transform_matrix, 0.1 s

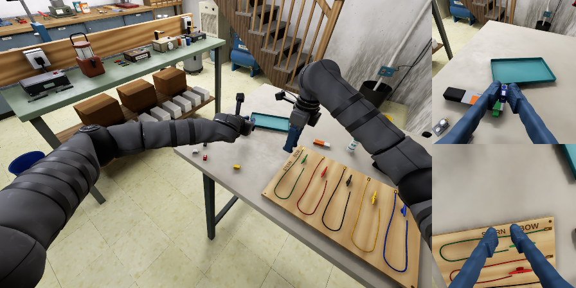R 615 -179 82, 1 1 -100, 85 -53 0, 21. L 739 -31 81, 82 -33 -47, -39 -92 -4, 10. Camera 101 12 551, 71 11 -69, 15 -99 0
right matrix: 0.532 0.847 0.007 0.615 0.846 -0.532 0.013 -0.179 0.015 -0.001 -1.000 0.082; gripper: 0.021
left matrix: 0.417 -0.389 0.822 0.739 -0.216 -0.920 -0.326 -0.031 0.883 -0.041 -0.467 0.081; gripper: 0.010

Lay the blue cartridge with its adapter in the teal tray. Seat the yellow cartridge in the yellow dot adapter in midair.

right matrix: 0.442 0.897 -0.002 0.611 0.897 -0.442 0.004 -0.191 0.003 -0.004 -1.000 0.078
left matrix: 0.453 -0.390 0.802 0.808 -0.202 -0.921 -0.333 -0.063 0.868 -0.011 -0.496 0.063; gripper: 0.000
